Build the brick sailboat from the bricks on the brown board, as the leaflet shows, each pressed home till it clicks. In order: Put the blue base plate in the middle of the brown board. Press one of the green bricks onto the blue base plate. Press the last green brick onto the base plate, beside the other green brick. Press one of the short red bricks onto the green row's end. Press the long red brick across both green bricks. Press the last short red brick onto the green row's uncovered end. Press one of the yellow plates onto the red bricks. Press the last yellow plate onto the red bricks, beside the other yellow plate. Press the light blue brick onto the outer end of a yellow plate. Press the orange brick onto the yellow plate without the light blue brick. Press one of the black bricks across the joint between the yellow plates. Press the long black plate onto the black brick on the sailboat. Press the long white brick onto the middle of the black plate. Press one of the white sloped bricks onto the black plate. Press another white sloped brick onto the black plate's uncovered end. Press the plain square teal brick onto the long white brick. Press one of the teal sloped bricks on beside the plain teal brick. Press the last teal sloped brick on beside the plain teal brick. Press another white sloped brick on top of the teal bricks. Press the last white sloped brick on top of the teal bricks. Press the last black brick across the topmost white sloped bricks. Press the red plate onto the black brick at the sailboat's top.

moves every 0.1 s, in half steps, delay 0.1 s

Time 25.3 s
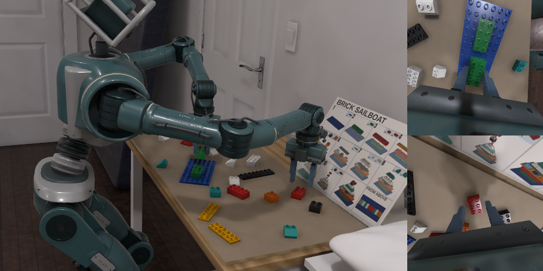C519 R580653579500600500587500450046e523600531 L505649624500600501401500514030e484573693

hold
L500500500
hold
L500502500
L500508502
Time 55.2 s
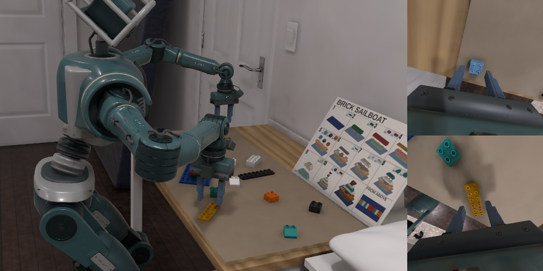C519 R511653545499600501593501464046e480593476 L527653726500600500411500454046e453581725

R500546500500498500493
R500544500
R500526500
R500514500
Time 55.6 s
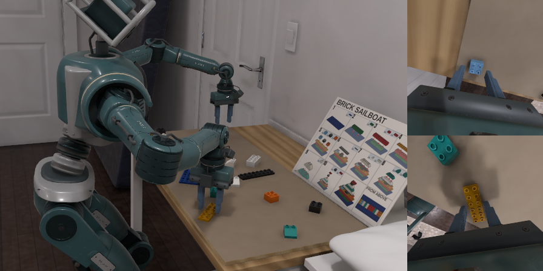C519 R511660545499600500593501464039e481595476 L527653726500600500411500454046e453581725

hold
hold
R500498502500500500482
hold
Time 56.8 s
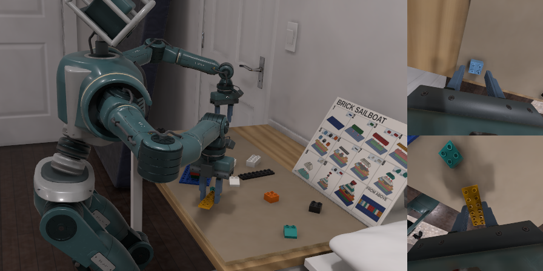C519 R511651547500600500594500465031e483594477 L526652726500600500411500454046e453581725

R497464597500492500500
R494468606500492502500
R494472606500492502500
R492478608500492500500e585502610
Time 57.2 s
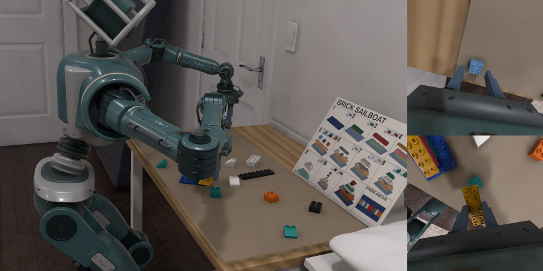C519 R510643567499600500596500471031e503597493 L527653726500600500411500454046e453581725

R492486608500492500500
R490494610500490500500
R490500610500490500500
R488506612500492500500
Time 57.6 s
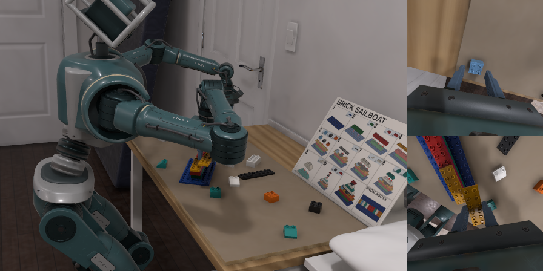C519 R508640591499600499597500477031e520598518 L527653726500600500411500454046e453581725

R488508608500492500500e522480608
R489512602502492500500e513472597
R492516592502492500500e503490588
R493520568
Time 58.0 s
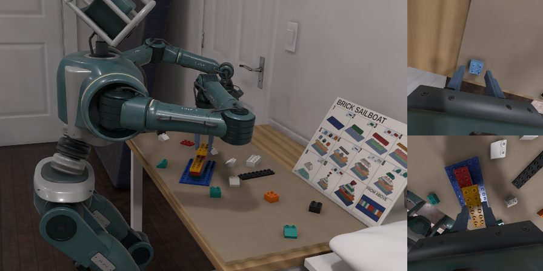C519 R506641615499600498599500483031e525595543 L527652726500600500411500454046e453581725

R494520545500496500500
R497512521
hold
R502502500502500500500
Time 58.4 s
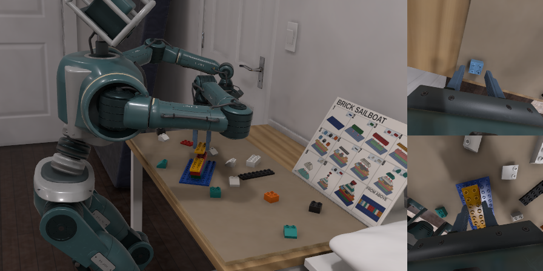C519 R504645625499600497599500486031e525596554 L527653726500600500411500454046e453581725

hold
hold
R502508502502500500500
R502518502504500499500
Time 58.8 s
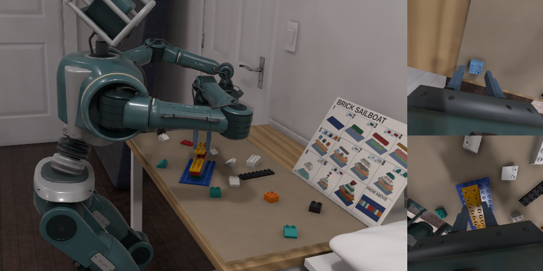C519 R504645626500600498599500486031e525596554 L527653726500600500411500454046e453581725

R502522500
R502520498
R500514498
R500508498
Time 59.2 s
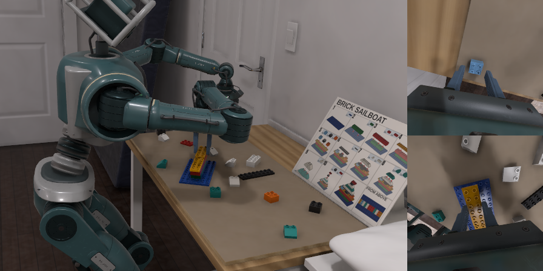C519 R505650626500600500599500486031e525599553 L527653726500600500411500454046e453581725

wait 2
R498506498
R496504497
R498506498
R500506498
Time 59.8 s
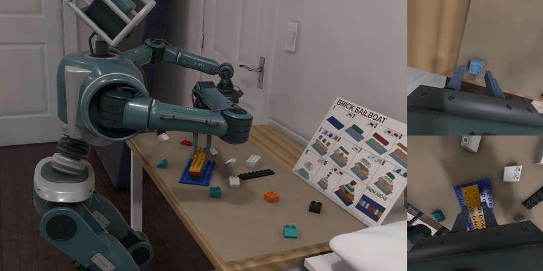C519 R505650625500600500599500486031e525599552 L527653726500600500411500454046e453581725

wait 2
R500516500
R500526500
R500532498
R500538498
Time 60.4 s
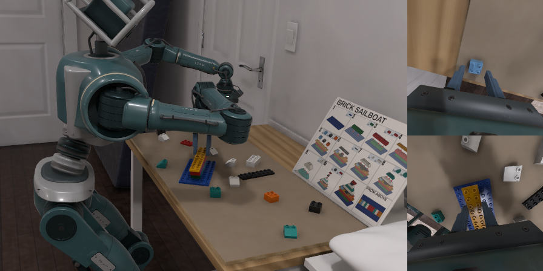C519 R505651625500600500599500486031e524599552 L526652726501600500411501454046e453581725

hold
R500530498
hold
R500522498 L502504500
R500510498 L502522500
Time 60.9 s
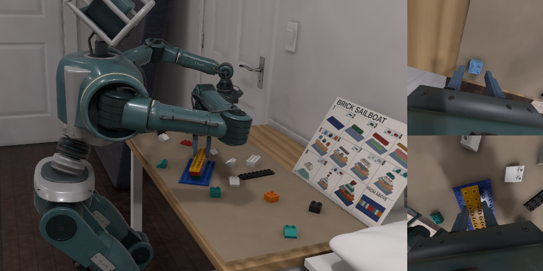C519 R504652625500600501599500487031e524600552 L526652726500600500411500454046e453581725

R500498498 L500540500500500500493
R500496498 L498538500
L500524500500500500500
L500512500
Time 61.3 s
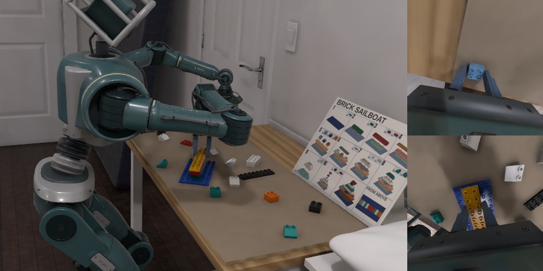C519 R504652625500600500599500486031e524600552 L526659726500600500411500454039e454583725

hold
hold
R500498500500500500515 L500500500500500500482
hold
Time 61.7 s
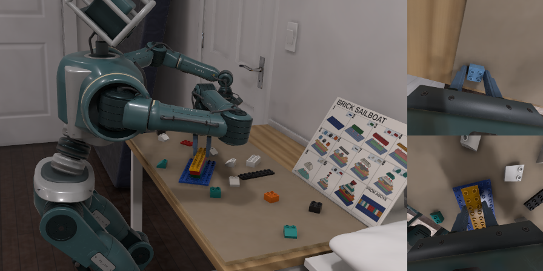C519 R504651625500600500599500486031e524600552 L526660726500600500411500454035e454584725

hold
hold
hold
hold
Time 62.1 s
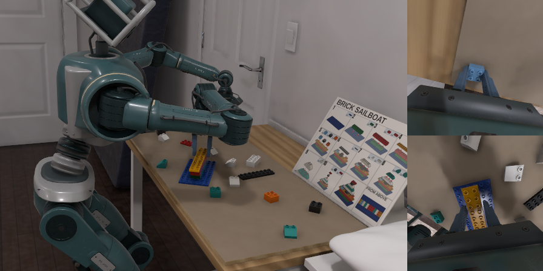C519 R504651625500600500599500486042e524600552 L526660726500600500411500454030e455584725

R500498500 L500494500
R500480500 L500466500
R502462498500498500500 L499438496
R518460480500492500500 L493442475500504500500
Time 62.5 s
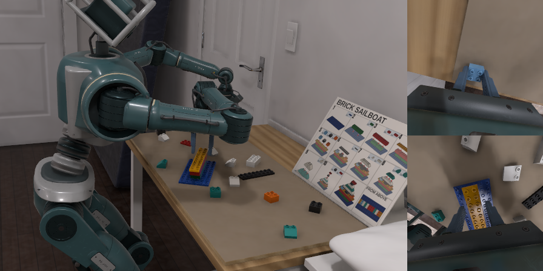C519 R505648625500600500599500486046e525599552 L527655725500600500411500454030e454583725

R537470459500486500500 L487462449500510502500
R557478440500480500500 L484472425500516502500
R568484431500474500500 L480478410500518500500e496478499
R571494424500472500500 L477480402500518500500
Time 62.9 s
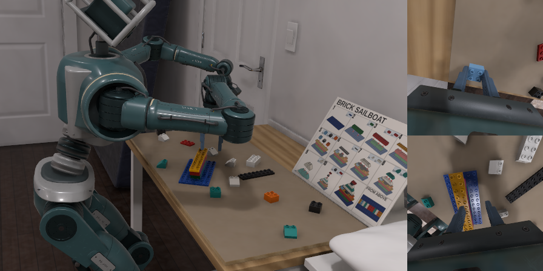C519 R514642615500600500600500499046e525595543 L524647713500600500408500462030e452578726

R571502424500472498500 L479484402498518500500
R571508426500472498500 L479486402498518500500
R571512426500472500500 L479488402498518502500
R573514424500472500500 L477488400500518502500
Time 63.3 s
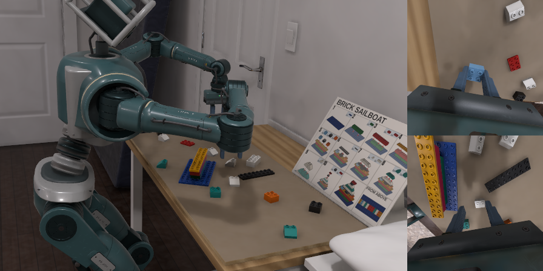C519 R530642599500600500598500520046e522594525 L519643691500600500403500475030e452575724

R571516424500474498500 L477490402500518500500e529482478
R571518426500474498500 L479492402498520500500e535480473
R569522428500472500500 L479494402498520500500
R564524433500474500500 L479496402500518500500
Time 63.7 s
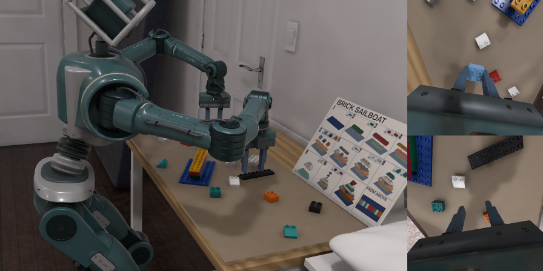C519 R545646582500600500592500539046e518595513 L514641669500600500401500490030e459571720

R556526438500478498500 L477496402500518502500
R543526456500484498500 L477498402498518502500
R528524470500488498500 L477502402498518500500e548488447
R514514486 L480508408498518500500
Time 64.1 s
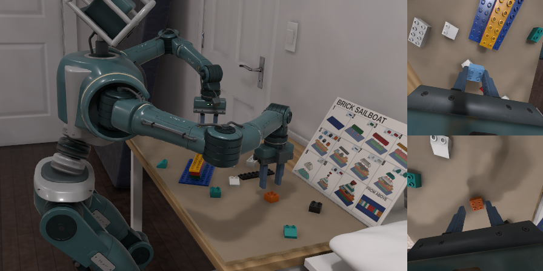C519 R556652570499600500585500553046e514597507 L509640648499600500400499503030e469569711

L483512417500516500500
L486516439500512500500
L491518459498508500500
L495512480
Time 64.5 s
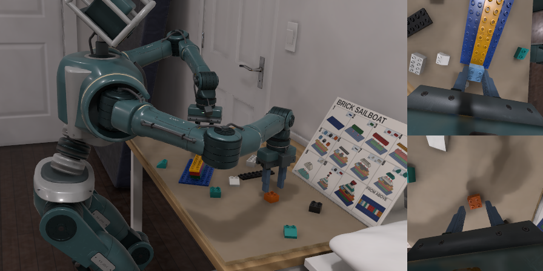C519 R557653569500600500584500554046e514598507 L506643632499600501401499514030e479568699

hold
hold
L500506498
L497512496500500498500
L497512496
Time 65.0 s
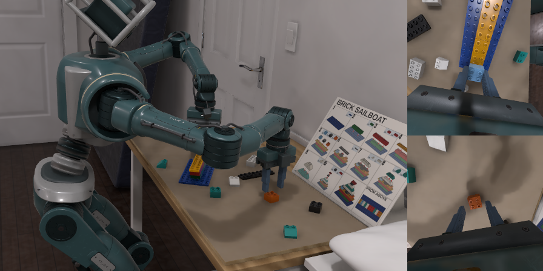C519 R557653569500600500584500554046e514598507 L505645630499600500401499515030e480569697

L500508498
L500506500
L500506500
hold
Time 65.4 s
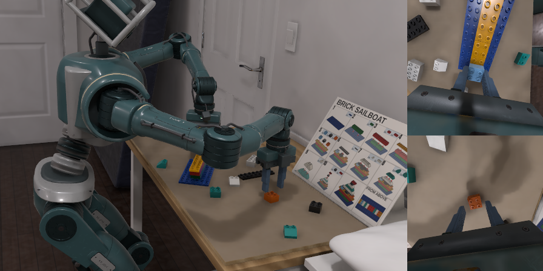C519 R557653569500600500584500554046e514598507 L505646630500600500401500515030e481570697

hold
L500512500
L500520500
L500522500
L500524500
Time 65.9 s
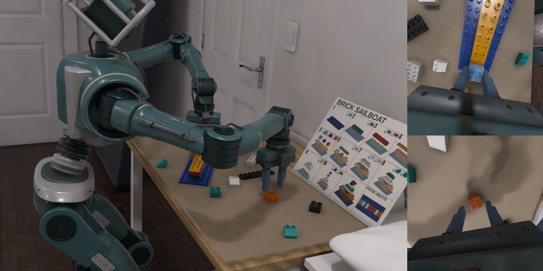C519 R557653569500600500584500554046e514597507 L505647630500600500401500515031e481570697

hold
R502506500 L500522500
R502524500498498502500 L500512500
R502542500498496502493 L498504500
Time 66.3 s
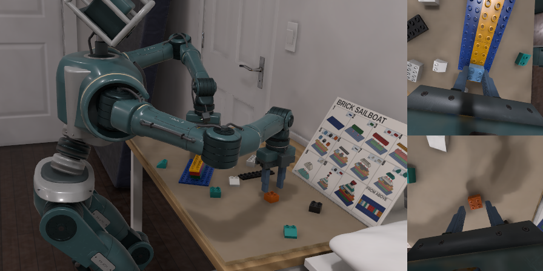C519 R557654569500600500584500554046e514598507 L505647630500600500401500515030e481571697

R500538502500498500500 L498500500
R500524502
R500510500
hold
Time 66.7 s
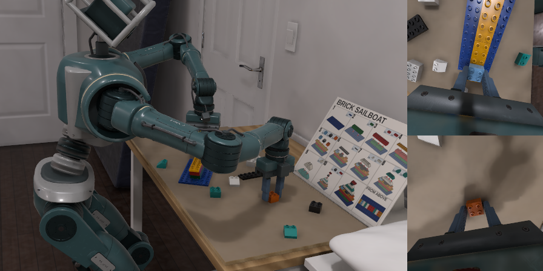C519 R557661569499600500583501555039e514601507 L505647630500600500401500515030e481571697

hold
R500500500500500500482 L500500500500502500515
hold
hold
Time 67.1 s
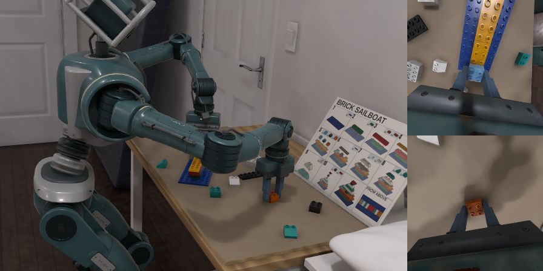C519 R557661569500600500583500555032e514601507 L505647630500600500401500516037e481570697

hold
R500494500500500500490 L500496500
R500466500500500500490 L500474500
R496438503 L499452504500498500500
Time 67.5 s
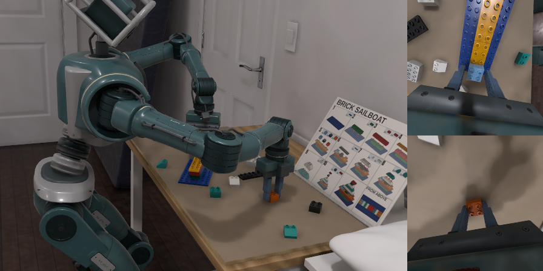C519 R557660569499600500583501555031e514600507 L505646630500600500401500516045e481570697

R477440511500508500500e499472496 L487454524500496500500e473472526
R454454522500516500500 L474468548500492502500e459476544
R434466533500524500500 L463484569500488502500
R418470539498530500500 L455494585500486500500
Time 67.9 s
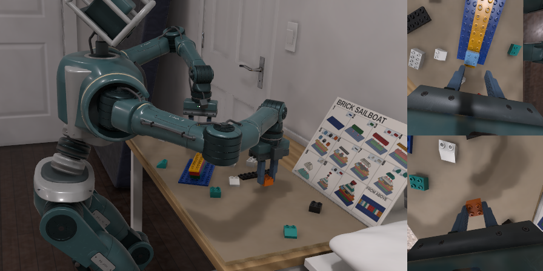C519 R550648572500600500588500548031e514595506 L501638637500600500401500511045e475565702

R411476544498532502500 L451502591500486500500
R409480546500532502500 L451508591500486500500
R411484544500534502500 L453512589502486500500e410520564
R409486544500534502500 L451512589502486500500e401522557
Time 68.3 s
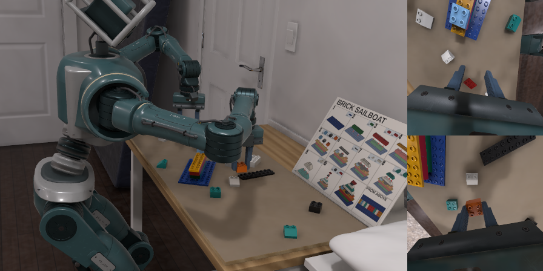C519 R531643582500600500597500526031e515594508 L491638656500600499400500500045e458568719

R409490546498534500500 L451514589500486502500e392530552
R409494546498534500500 L451518591500486502500e387540543
R415504541500532502500 L451520591502486500500e385546531
R424514536500530502500 L451520589502486500500
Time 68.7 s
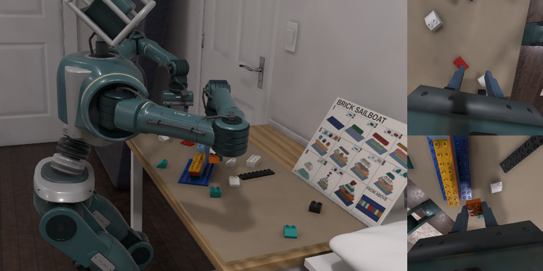C519 R511641592501600499600499501031e519594517 L480642676500600499401500490045e434574731

R445520527500522500500 L453520589502486500500
R464520519500514500500 L453524589502486502500
R483512508 L456528582502486502500
L463528573500488500500
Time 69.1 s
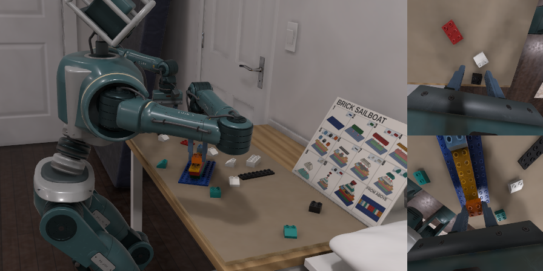C519 R501644597501600499599499487031e522596526 L469647695500600500402500480045e407587734

R500502500 L471526554500492500500
L481524537502494502500
L492514517
R502500500 L499504504
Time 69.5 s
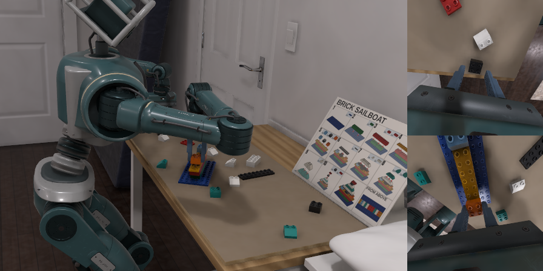C519 R500645597500600499599499487031e522596526 L464652705500600500404500474045e393594730

hold
hold
R498506500500502500500
R496512499502502500500
R496512499
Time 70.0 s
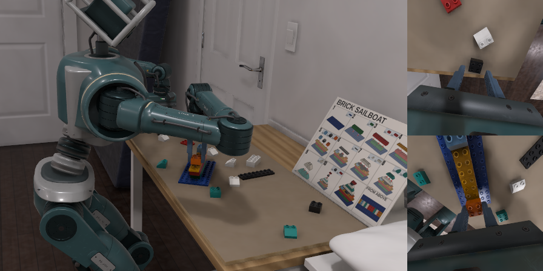C519 R500645597500600499599500486031e522597526 L464652706500600500404500474045e393594730

R500508500
R500506500
R500506498
hold
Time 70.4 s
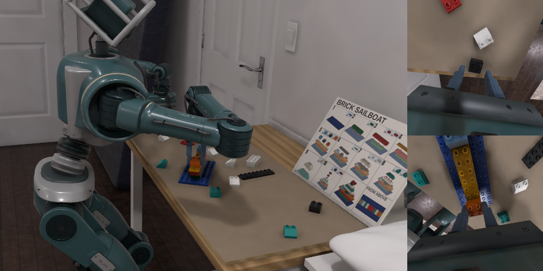C519 R500647597501600500599499486031e522598525 L464652706500600500404500474045e393594730

hold
R500512498
R500518498
R500522498
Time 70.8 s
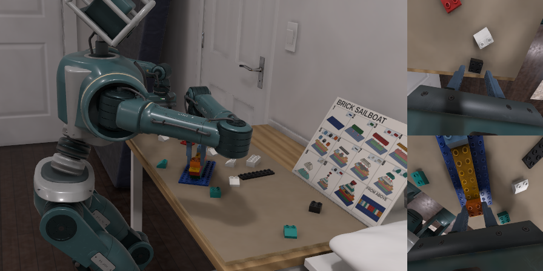C519 R500648597501600501599499486031e522598525 L463652706500600500404500474045e393594730

R500524498
hold
R500522498 L502504500
R500512498 L502522498
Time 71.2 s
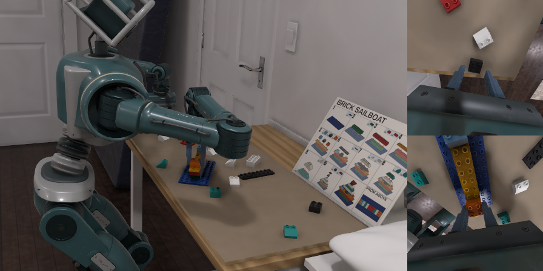C519 R500648597501600501599499486031e522599525 L463653706500600500404500474045e393594730

R500504498 L504540497500502500493
R500500498 L502536498
L500522498
L500510500
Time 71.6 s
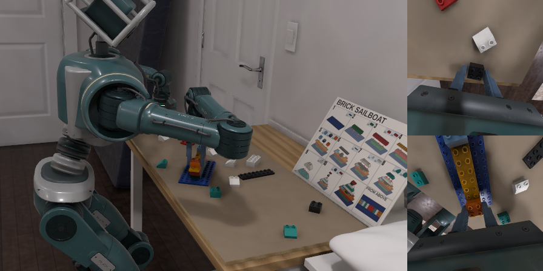C519 R500648597501600500599499486031e522599525 L464659705500600500403500475038e394593731

hold
hold
R500500500498500502515 L500500500500500500482
hold
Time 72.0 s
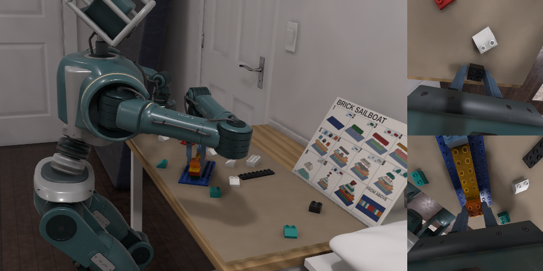C519 R500648597501600500599499486031e522598525 L464660705500600500403500475034e395593731

R500500500500500500500
hold
R500496500 L500496500500500500490
R500474500 L500468500
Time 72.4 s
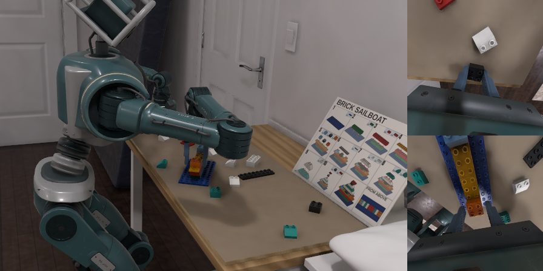C519 R500648597500600500599500486046e522598525 L464660705500600500403500475030e395593731

R502454502500502500500 L501438496
R519454506500510500500 L513440476500502500500
R538468513500520500500 L526456452500506500500
R555482517500528500500 L539466430500510500500
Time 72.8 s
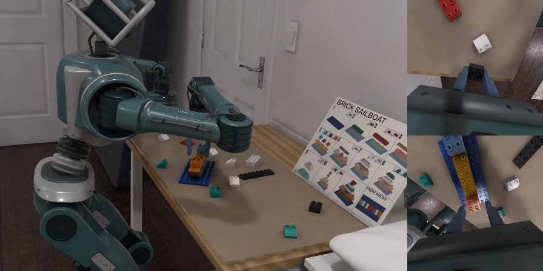C519 R503639598500600500598500480046e522594525 L466649701500600500403500476030e396592731

R563488520500534500500e503486506 L545470413498512500500
R567496521500534500500 L546474407498512500500e618438505
R567504521500534500500 L546476407498512500500e622440492
R567512521500536500500 L546478405498512500500e622444480
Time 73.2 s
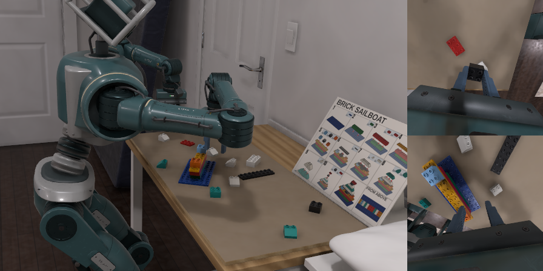C519 R517637602500600500590500457046e523592527 L475643683500600501401500484030e418582734

R567518521502536500500 L546480401498514500500
R567524521502534500500 L544482404500514500500
R567526521500534500500 L542482404498512500500
R567528521500536500500 L542484404498512498500e601466436
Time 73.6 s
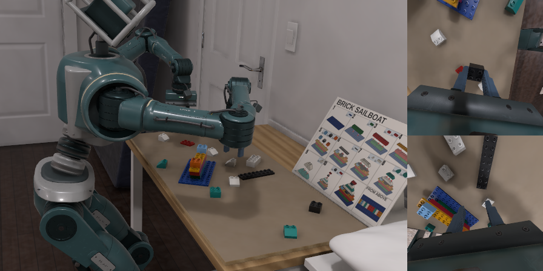C519 R532642607499600500575500434046e524594531 L485638662499600501400499494030e446571727

R567530521500536500500 L540486402498514498500e595470427
R563532520500532498500 L537488400500514500500e589476422
R555532519500528498500 L535492401500512500500e582486417
R542530515502522500500 L537500398498512500500e575494414
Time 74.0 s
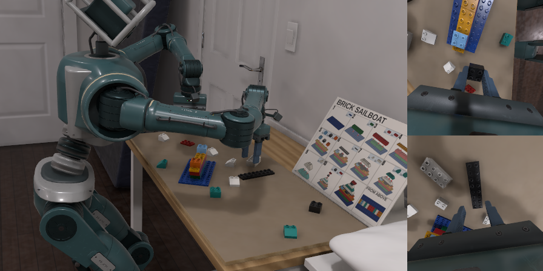C519 R546649611500600499556500417046e525596538 L494635640499600501400499504030e467564711

R530526510502516500500 L535508401498512500500
R515516504 L529522410498512498500
R504504501500502498500 L523534426500510498500
L516538450500508500500
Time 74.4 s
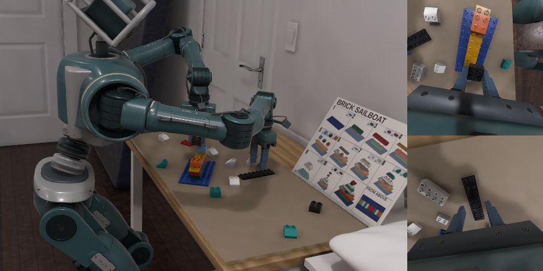C519 R551653613499600500548500412046e525598542 L501638620499600500401499513030e482564692

L510534470
L504520487
hold
hold
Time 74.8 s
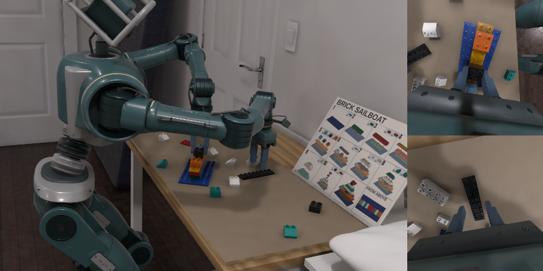C519 R551653613500600500548500412046e525598542 L503644614499600500401499515030e487569684

hold
L500506500500500498500
L500510500
L500512500
L500508500
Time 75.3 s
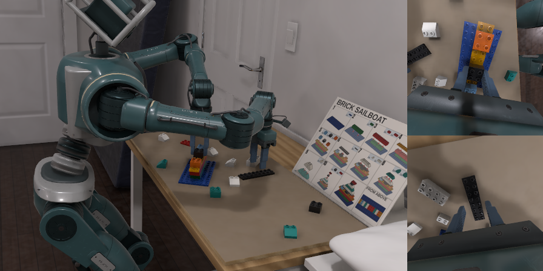C519 R551653613500600500548500412046e525598542 L503645614500600500401500515030e487569684

L500506502
L500504502
L500504502
hold
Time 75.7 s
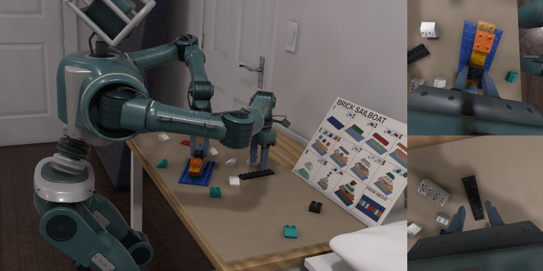C519 R551653613500600500548500412046e525598542 L503646614500600500401500515030e487570684

hold
L500510502
L500518502
L500522502
L500522502
L500524502
